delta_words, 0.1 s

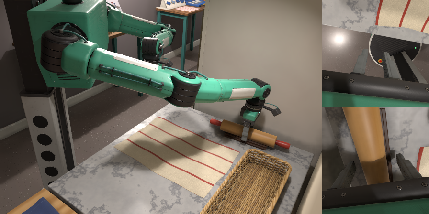R 389 690 968, 0 100 0, -53 0 -85, 85. L -31 591 1154, 1 100 1, -59 1 -81, 30. Camera 726, 1 51 86, 100 -3 0

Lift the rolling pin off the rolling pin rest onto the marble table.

R down 4 tipaway 0 L right 0
